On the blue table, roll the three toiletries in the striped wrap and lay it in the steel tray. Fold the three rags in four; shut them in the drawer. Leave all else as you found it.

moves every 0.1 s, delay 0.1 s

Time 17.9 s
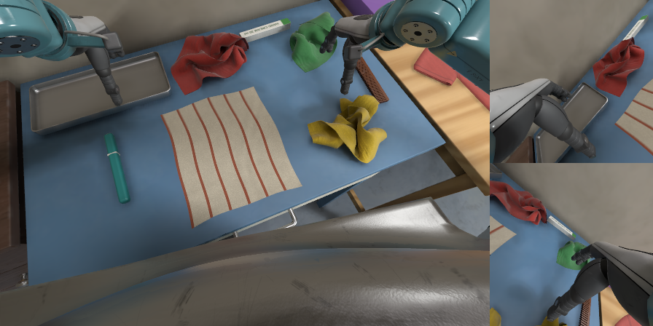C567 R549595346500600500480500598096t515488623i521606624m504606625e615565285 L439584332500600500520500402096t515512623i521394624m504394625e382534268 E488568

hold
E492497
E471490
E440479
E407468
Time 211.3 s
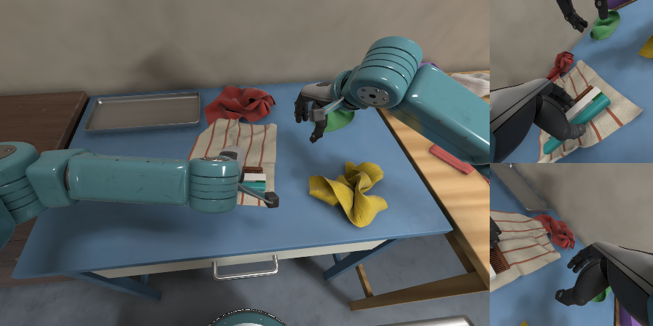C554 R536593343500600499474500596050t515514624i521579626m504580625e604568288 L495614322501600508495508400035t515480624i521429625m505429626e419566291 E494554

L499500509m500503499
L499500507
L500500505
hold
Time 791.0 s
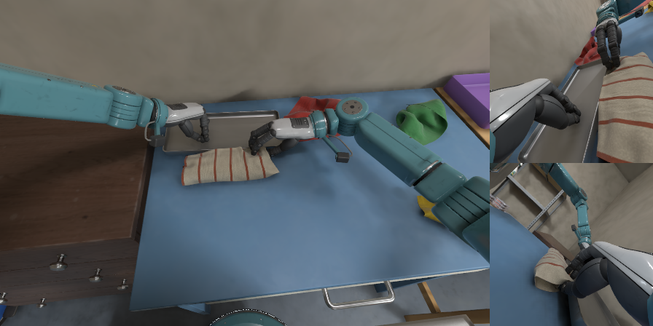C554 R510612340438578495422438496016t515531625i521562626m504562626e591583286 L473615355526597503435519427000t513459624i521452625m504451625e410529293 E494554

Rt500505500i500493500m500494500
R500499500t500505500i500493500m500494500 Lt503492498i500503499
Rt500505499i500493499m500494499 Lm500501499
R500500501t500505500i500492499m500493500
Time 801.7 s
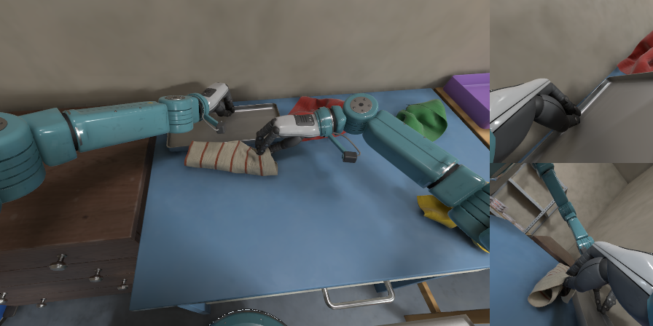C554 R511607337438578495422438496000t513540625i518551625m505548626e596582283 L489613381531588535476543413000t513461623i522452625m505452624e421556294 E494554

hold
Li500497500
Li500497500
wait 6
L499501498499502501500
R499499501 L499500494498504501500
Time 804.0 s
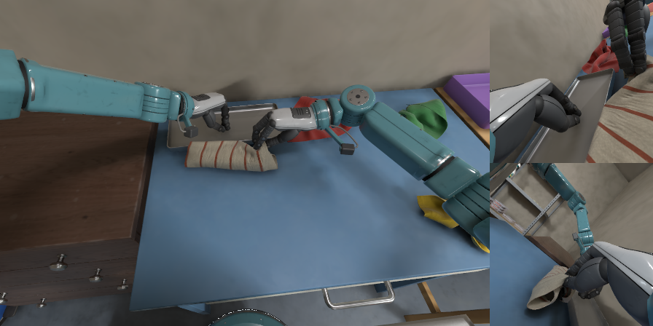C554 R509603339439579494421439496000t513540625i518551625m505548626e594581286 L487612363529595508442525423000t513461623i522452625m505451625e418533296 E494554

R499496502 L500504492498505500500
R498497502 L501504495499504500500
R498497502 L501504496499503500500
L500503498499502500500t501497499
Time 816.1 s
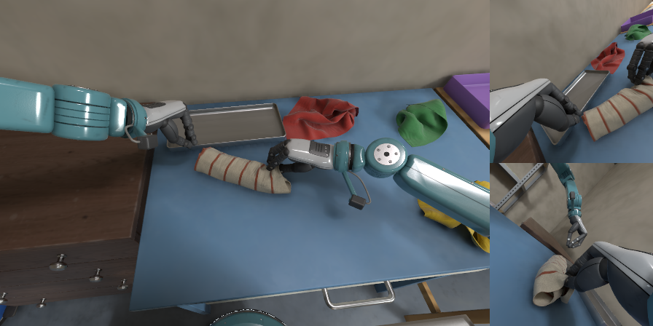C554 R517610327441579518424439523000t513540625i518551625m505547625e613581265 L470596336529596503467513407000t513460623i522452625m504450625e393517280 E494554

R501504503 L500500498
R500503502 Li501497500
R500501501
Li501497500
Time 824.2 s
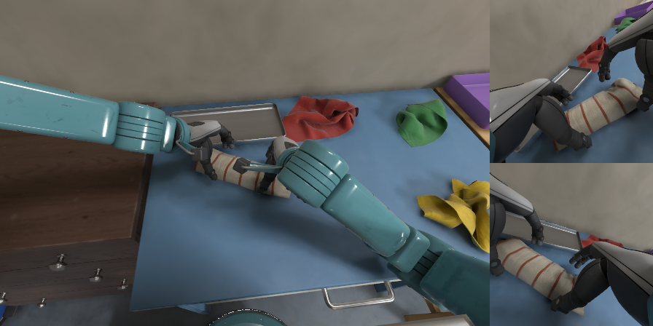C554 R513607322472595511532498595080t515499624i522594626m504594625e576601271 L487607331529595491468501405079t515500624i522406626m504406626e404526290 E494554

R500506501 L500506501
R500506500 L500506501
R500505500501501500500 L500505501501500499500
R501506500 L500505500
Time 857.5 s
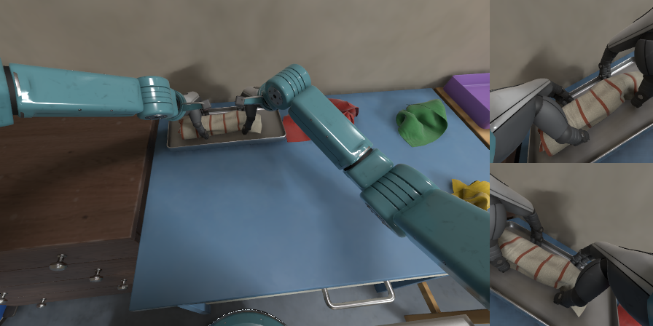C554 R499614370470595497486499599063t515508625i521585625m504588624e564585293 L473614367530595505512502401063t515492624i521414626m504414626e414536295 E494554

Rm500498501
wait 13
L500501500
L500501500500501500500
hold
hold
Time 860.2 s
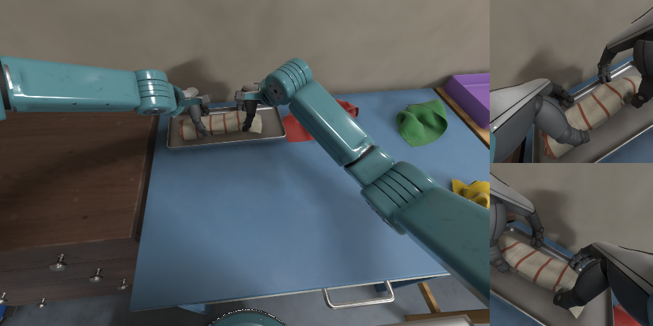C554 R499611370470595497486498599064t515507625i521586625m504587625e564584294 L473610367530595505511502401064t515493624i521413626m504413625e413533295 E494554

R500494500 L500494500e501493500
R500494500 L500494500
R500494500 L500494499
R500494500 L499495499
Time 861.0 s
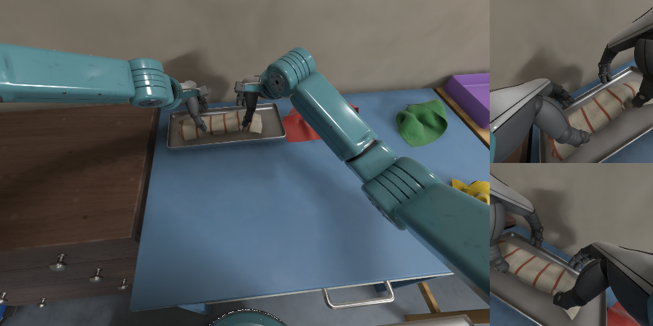C554 R500605370470595497486499599064t515507625i521586625m504587625e564583295 L472605366530595505511502401064t515493624i521413626m504413626e412530294 E494554

R503496499501497500500 L497496500502504500500
R504497499501496500500 L496496499502506499500
R504496500502495500500 L496496499502507499500
R505496500502495501500 L496496499503507499500
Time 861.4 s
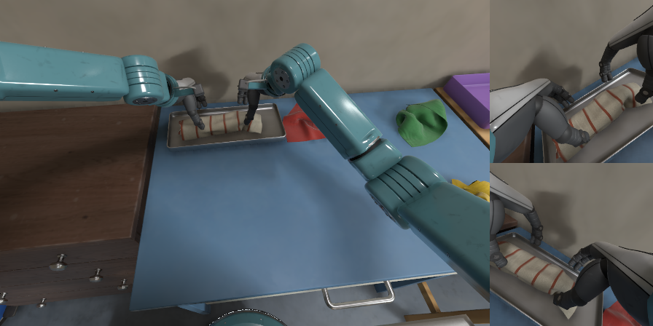C554 R501603370470595497483497598064t515507625i521586625m504587625e566582295 L472603366530595505506504400064t515493624i521413626m504413626e410529293 E494554

R505497499501495501500 L496496500503507499500
R505497499501495501500e510498501 L495497500502506499500
R505497499502495501500 L495497500502506499500
R505497500502495500500 L496498499502507499500
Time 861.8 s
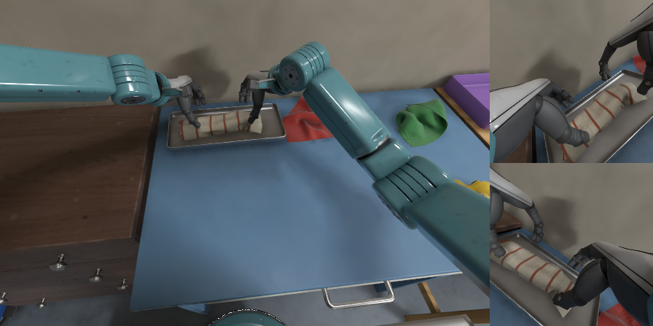C554 R503602369469595497476495597064t515507625i521586625m504587625e569582295 L470602366532594506497507400064t515493624i521413626m504413626e407528291 E494554

R505497500501495500500 L495497499502507499500
R505496499501495501500 L495497499502506499500e493500496
R505497499502495501500 L495497499502506499500e493501496
R505497499502495501500 L496498499502507499500e494502497
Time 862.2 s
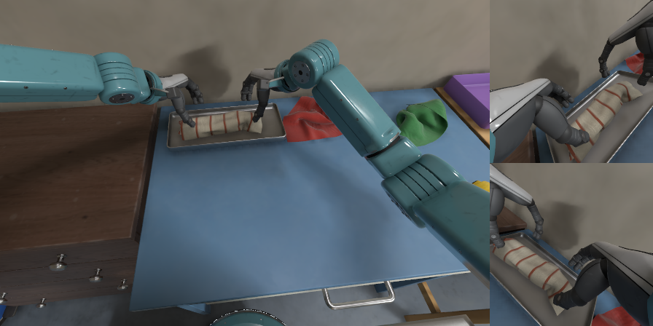C554 R505600369468595497468492595064t515507625i521586625m504587625e572581295 L468600366534594506487511401064t515493624i521413626m504413626e404527290 E494554

R505497499501495501500 L495498499502507499500
R505497500501495500500 L496498499502507499500
R505497500502495500500 L496496499502507499500e495500497
R505497499502495501500 L496496500503506499500e493504496
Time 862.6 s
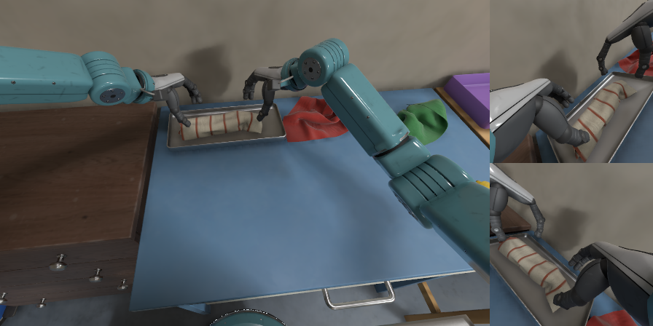C554 R507599369468595497462490592064t515507625i521586625m504587625e575581295 L466599365536593505477514404064t515493624i521413626m504413626e402527289 E494554

R505497499501495501500 L495498500503506499500
R505497499501495501500 L496497500503507499500
R506497500502495501500 L495498499502507500500
R505497500502495501500 L495497499502507500500
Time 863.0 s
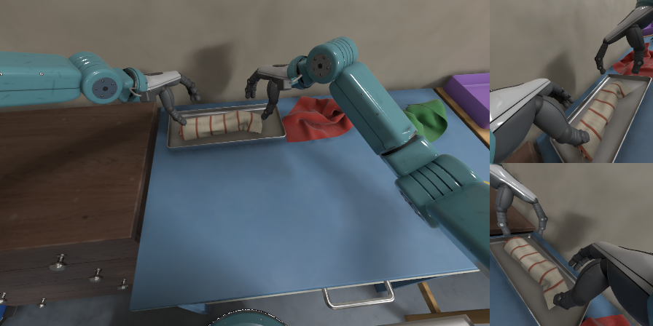C554 R509598368467594497455487588064t515507625i521586625m504587625e577580294 L464598365538592505469518407064t515493624i521413626m504413626e398530287 E494554

R505497499502495500500 L495497500503507499500
R505498499501495500500 L495497500503507499500
R505497499501495501500 L495498500503507499500
R506498499502493502500 L495498500503508498500
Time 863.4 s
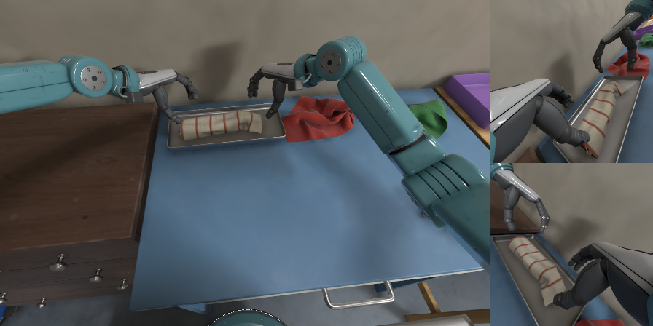C554 R511597368467594497449484584064t515507625i521586625m504587625e580580294 L462597365539592504459522411064t515493624i521413626m504413626e395538284 E494554

R506499500504492502500 L494499501505510497500
R506499500504491503500 L494500502506510496500
R505499499504490504500 L494501502507510495500
R506500499504490504500 L494501502507510495500
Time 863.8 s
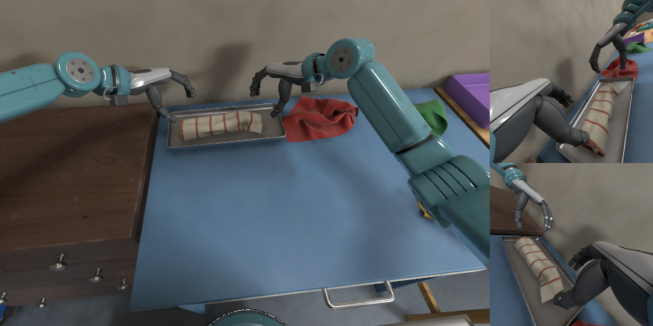C554 R514596368464593498440479577064t515507625i521586625m504587625e582579293 L460596365544590505449529419064t515493624i521413626m504413626e393548282 E494554

R506500500504490503500 L494502502507511496500
R505500500504490503500 L494502502507511496500
R505500500504490503500 L494501502507510495500
R505500499504490504500 L494501503507510495500
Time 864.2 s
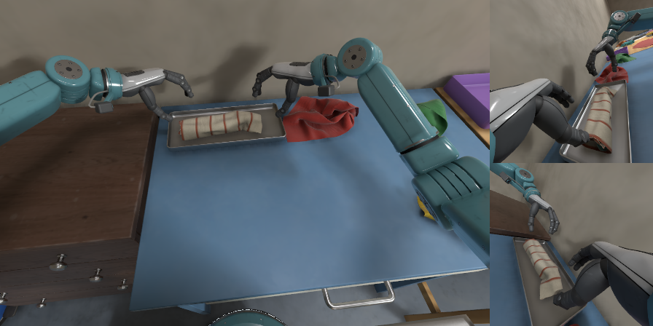C554 R516596368460591498430471566064t515507625i521586625m504587625e583579293 L458596366551586506440540431064t515493624i521413626m504413626e395557281 E494554

R505499499504490504500 L494501503507511496500
R506500500504490503500 L494501503507510496500
R505500500503491503500 L495501502506509496500
R504500500503493503500 L496502502505508496500
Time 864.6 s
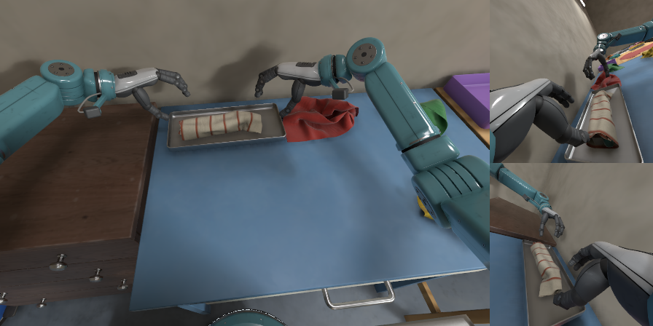C554 R518596367455589497423464553064t515507625i521586625m504587625e582579294 L455596367558581507434551445064t515493624i521413626m504413626e401562284 E494554

R503500500502495502500 L498501501503505498500
L499500500501502499500
hold
hold
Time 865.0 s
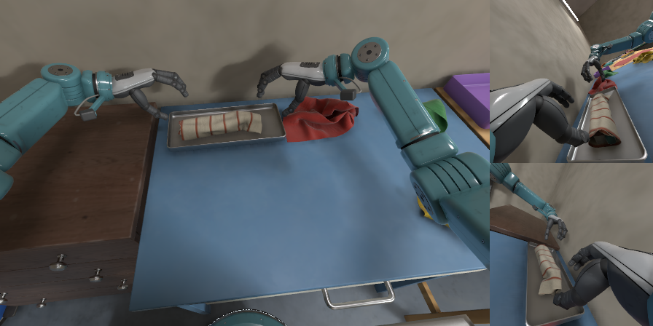C554 R519595367453588496421460546064t515507625i521586625m504587625e582578294 L454597368561579506432557453064t515493624i521413626m504413626e407562287 E494554

hold
hold
R503499494499502498500t500503500i500495500m500496500 L499498494499498503500t500496500i500502500m500504500
R506498487499504496500t500509500i500490500m500491500 L498496485497495505500t500491500i500508500m500510500
R510496480499506494500t500511500i500487500m500488500 L497495475496492508500t500488500i500510500m500512500e454492470
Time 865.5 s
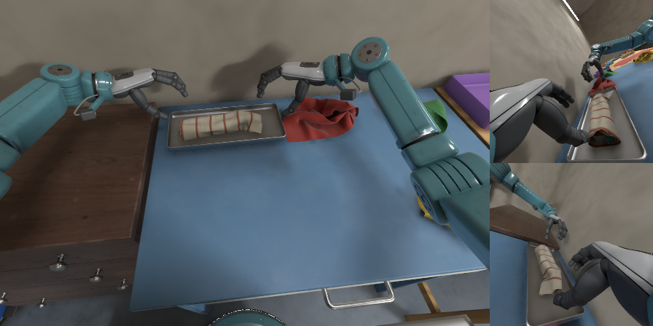C554 R519595366454589496421461547062t515508625i521585625m504586625e583578294 L454596367560580506432555452063t515492624i521414626m504414626e405562285 E494554

R512494475498508493500t500511500i500493500m500489500 L497494469495490510500t500489500i500511500m500511500e453482468
R514494473498508492500t500503500i500495500m500495500 L498492466494489510500t500497500i500505500e458475470
R514494472498508492500t500503500i500497500m500497500 L498492464494489510500t500497500i500505500e466470473
R514494472497508492500t500500499i499500500m499500500 L498492464494489510500t500501500i500502500e473465477
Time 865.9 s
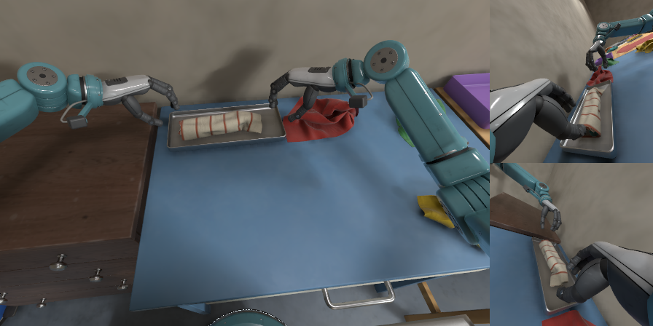C554 R525593357463593499423470556039t515519625i521573625m504573625e593581287 L452594355547588508433542439039t515481625i521426626m504428626e386556273 E494554

R514494472497509492500t500506499i500497500m500498500 L498491464494490510500t500496499i500505499m500502499
R514494472498509492500t500501500i500501500m500501500 L499492464493490510500t500499500i500501500m500500499
R514494472498508492500t500505500i500497500m500498500 L498493465493489511500t500498500
R514494472497508492500t500500501i500500501m500499500 L498493465493488511500i500499500m500499500
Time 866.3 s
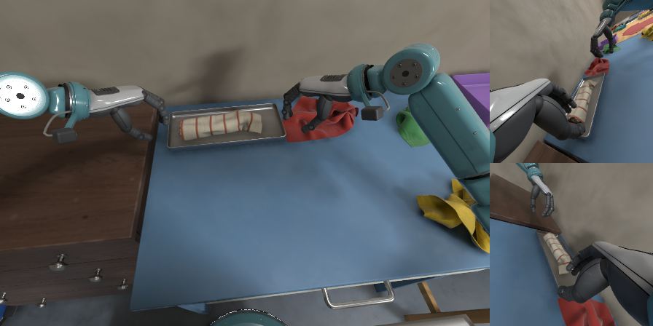C554 R531591345474597500428481567034t515522624i521571625m504572625e603580280 L450592340532594507438526426034t515479624i521429625m504430625e376541264 E494554

R513494473497508493500t500504500i500497500m500498500 L497493467494489511500
R511496478498507494500t500499500i500501500m500501500 L497494473495490509500
R508497484498505495500m500501500 L498496481496492506500
R504498491t500498500 L499497490497496503500
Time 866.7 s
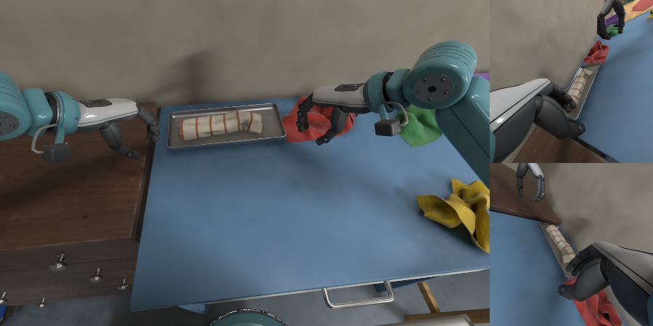C554 R537589334484599499435490575031t515525624i521570625m504571625e610577275 L448589326517599503448511415034t515478624i521429625m504429625e372535258 E494554

hold
R500500500500500500500
hold
R500500500
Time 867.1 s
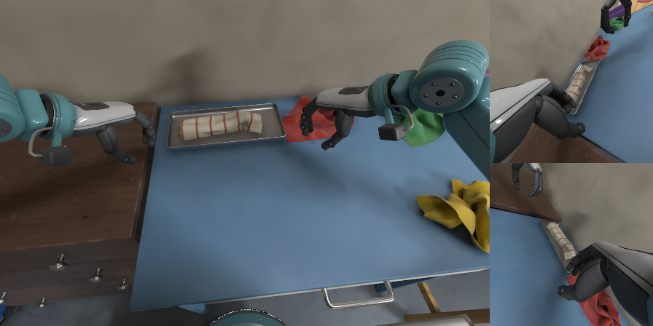C554 R538588331486599499436492577034t515523624i521571625m504572625e611576275 L448588323514599501451508413034t515478624i521429625m504429625e372534257 E494554

B500494500
B499484500
L502500500 B499471500
B499460500
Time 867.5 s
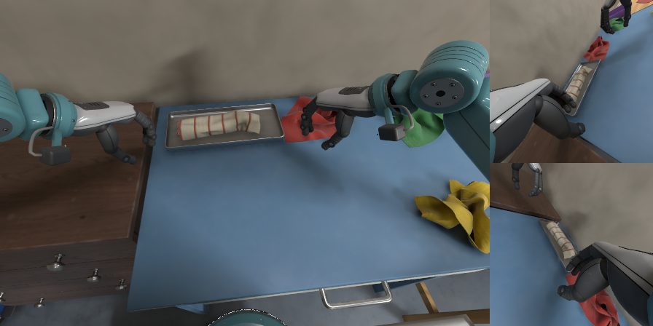C554 R538588331487599499436493577034t515523624i521571625m504572625e612576275 L448588324514599501451508413034t515478624i521429625m504429625e373534257 E494554

B499450500
B498443499
B498438499
B498437500
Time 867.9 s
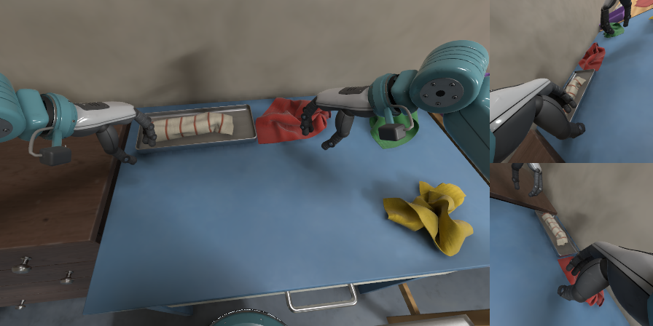C554 R538588331487599499436492577034t515523624i521571625m504572625e611576275 L448588323514599501451508413034t515478624i521429625m504429625e372534257 E494554

B498437500
B498440500
B499446500
B499454500
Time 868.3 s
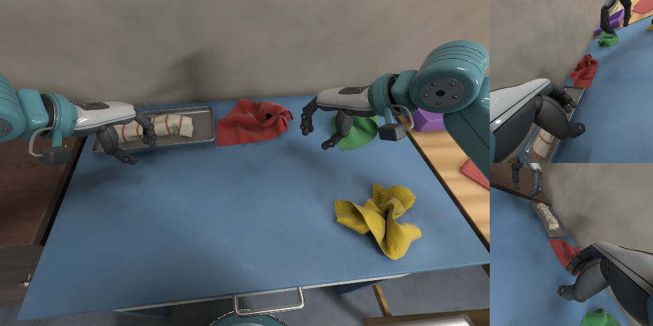C554 R538588332486599499436492577034t515523624i521571625m504572625e611576275 L448588323514599501451507413034t515478624i521429625m504429625e372534257 E494554

B499463500
B499474500
B499486500
hold
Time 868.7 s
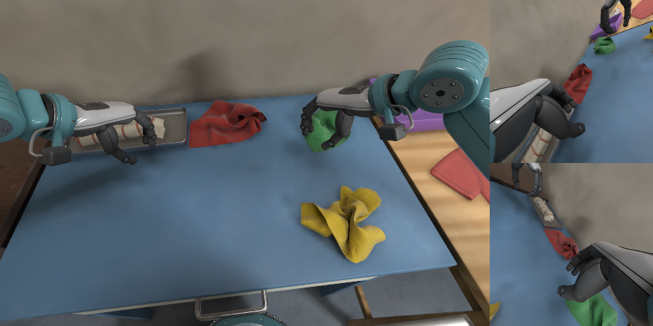C554 R538588332486599499436492577034t515523624i521571625m504572625e610576275 L448588323514599501451507413034t515478624i521429625m504429625e372534257 E494554

hold
hold
hold
hold
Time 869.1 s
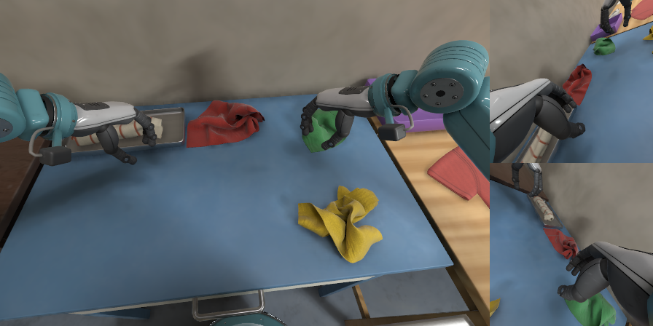C554 R538588331486599499436492577034t515523624i521571625m504572625e611576275 L448588323514599501451508413034t515478624i521429625m504429625e372534257 E494554

hold
L503503506500499501500
L507506513500497502500
L511510522500496502500
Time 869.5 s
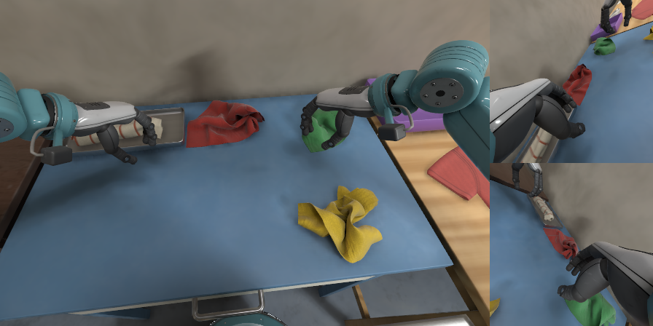C554 R538588332486599499436492577034t515523624i521571625m504572625e611576275 L448589324513599501451507413034t515478624i521429625m504429625e373534259 E494554

L512513527500495503500
L513515530501494504500
L514515530501494504500
L515514530501494503500
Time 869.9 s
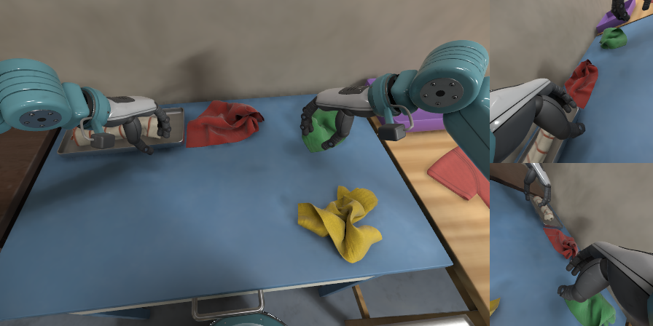C554 R538588331487599499436492577034t515523624i521571625m504572625e611576275 L453594335509600502457505410034t515478624i521429625m504429625e380536270 E494554

L514514530501494503500e526504527
L514514530501494504500
L514514529501494504500
L513515526501494503500
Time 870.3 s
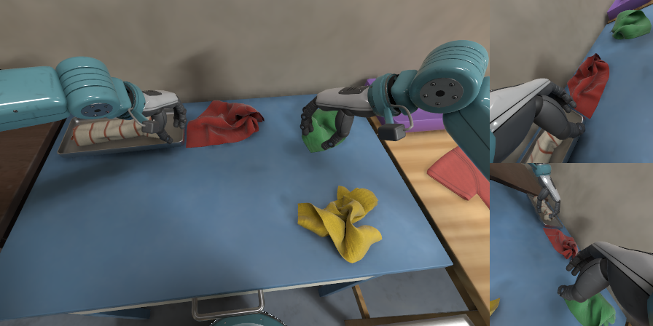C554 R538588332487599499436492577034t515523624i521571625m504572625e611576275 L459600348503600503465504406034t515478624i521429625m504429625e391538281 E494554

L510515521501495502500
L506515514501497501500
L503515508500498501500
L502515504500498500500
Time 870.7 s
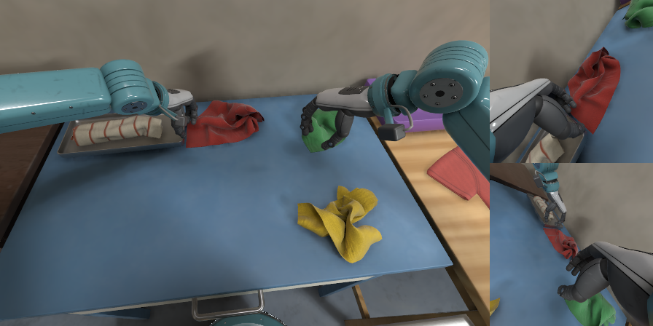C554 R538589332486599499436492577034t515523624i521571625m504572625e611576275 L463607357500600503472503404034t515478624i521429625m504429625e400542288 E494554

L502514503
L502513503501499500500
L501511502
L500509501500499500500
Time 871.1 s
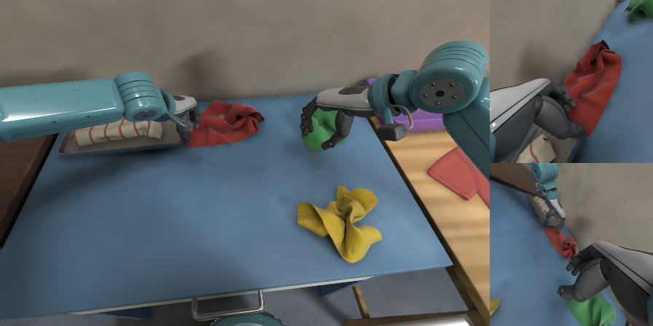C554 R538589332486599499436492577034t515523624i521571625m504572625e611576275 L464613359500600503474503404034t515478624i521429625m504429625e403546289 E494554

L500506500
L501505500
L501503500e501498501
hold
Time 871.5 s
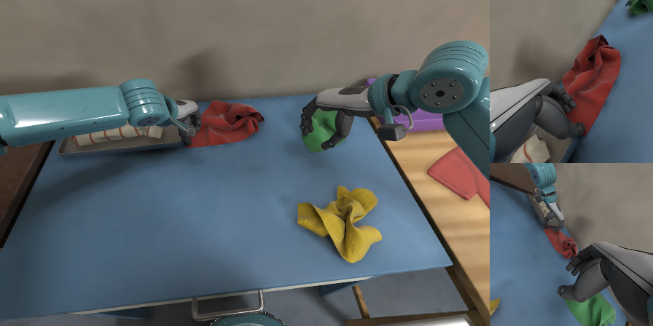C554 R538589332486599499436492577034t515523624i521571625m504572625e611576275 L464616359500600503475503403034t515478624i521429625m504429625e403548289 E494554

hold
hold
Lt500497500i500503500m500502500
L500502501t500495500i500505500m500504500
L500503502t500495500i500505500m500504500
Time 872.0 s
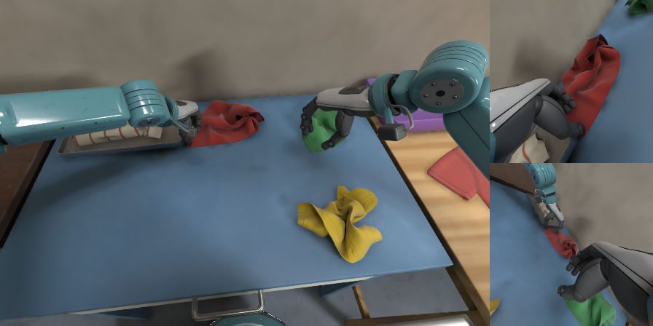C554 R538588332486599499436492577034t515523624i521571625m504572625e611576275 L464616359500600504475503403031t515477624i521430625m504430625e404547290 E494554

L500503502t500495500i500505500m500504500
L500503502t500495500i500505500m500504500
L500504502i500505500m500504500
L500504502t501495500i500505500m500504500
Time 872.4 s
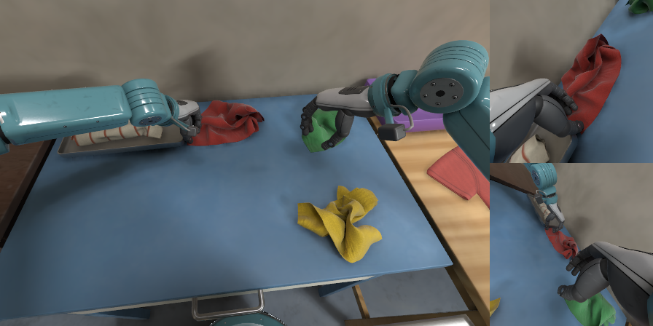C554 R538588332486599499436492577034t515523624i521571625m504572625e611576275 L465616360500600503475503403022t514473625i521437625m504435625e404547290 E494554

L500504502t501494500i500505500m500504500
L500504502i500505500m500505500
L500504503t501493499i500506500m500505500
Lt501493499i500506500m500505500
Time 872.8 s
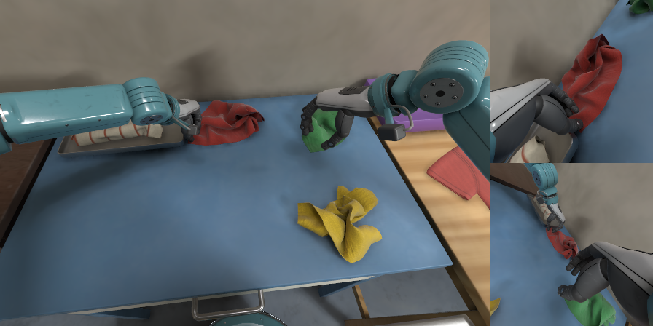C554 R538588332486599499436492577034t515523624i521571625m504572625e611576275 L465616360500600503475503403013t515470625i521443626m504440625e405547290 E494554

L500503502t500493500i500506500m500505500
L500503502i500506499m500505500
Lt500494500i500507498m500505500
Lt500492499m500505500
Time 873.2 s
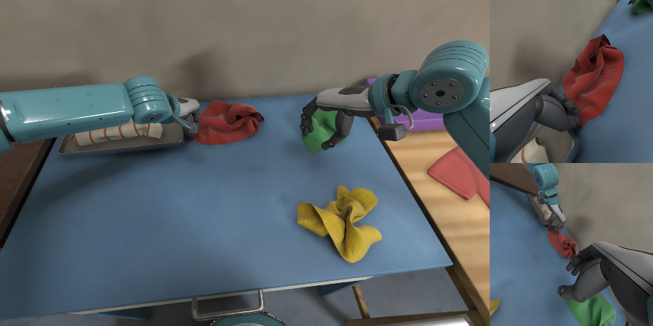C554 R538588332486599499436492577034t515523624i521571625m504572625e611576275 L465616361500600503475503403002t515464625i521449626m504446625e405547291 E494554

L500504500t500496499m500506500
Lt500494498i500503499m500502499
Lt501488497i499507498m501503498
Lt502482494i498510496m501504497
Lt502479493i498512495m501506497
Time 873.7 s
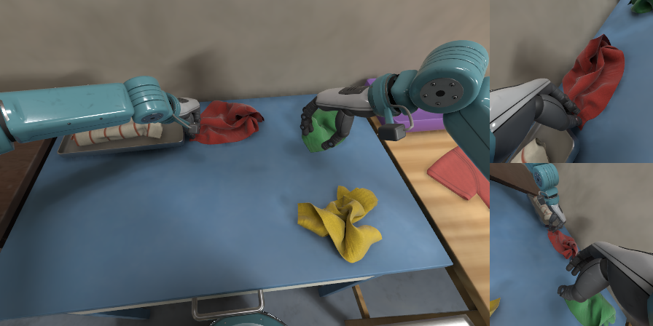C554 R538588332486599499436492577034t515523624i521571625m504572625e611576275 L465616362500600504475503403000t515464625i522449626m504449626e406547291 E494554

hold
hold
L499503499
L500501498
L500498498
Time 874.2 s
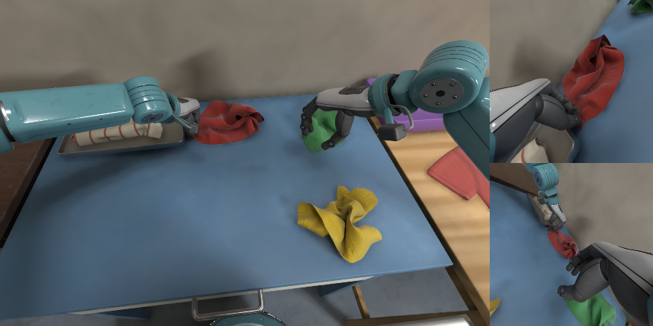C554 R538588332486599499436492577034t515523624i521571625m504572625e611576275 L465616361500600504475503403000t514464626i521450625m504449626e406547291 E494554

L500495499501500500500i499511496
L501492499
L501491498501500500500
L501489497502500500500
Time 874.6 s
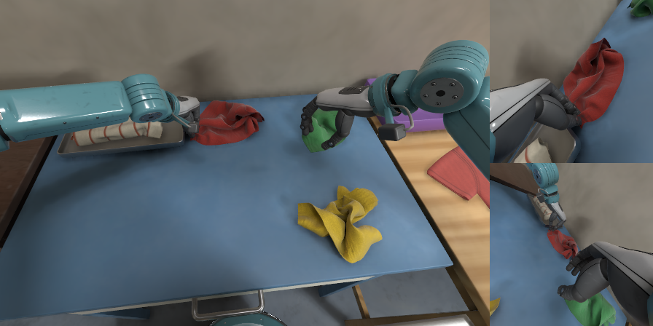C554 R538588331486599499436492577034t515523624i521571625m504572625e611576275 L465613361500600504475504403000t514464626i521450626m504449626e405547290 E494554

L502487497503500500500
L504484496504500500500
L504482495504500501500
L504482494505500501500
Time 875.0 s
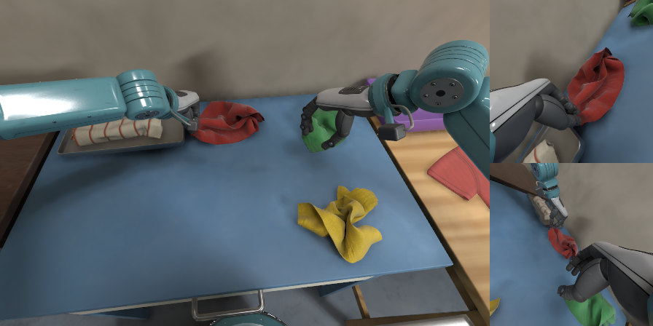C554 R538588332486599499436492577034t515523624i521571625m504572625e611576275 L467607359499600509475509404000t514464626i521450626m504449626e403545289 E494554

L504482494505500501500
L505481494505500500500e497491499
L505481494505500500500
L503485495504500501500
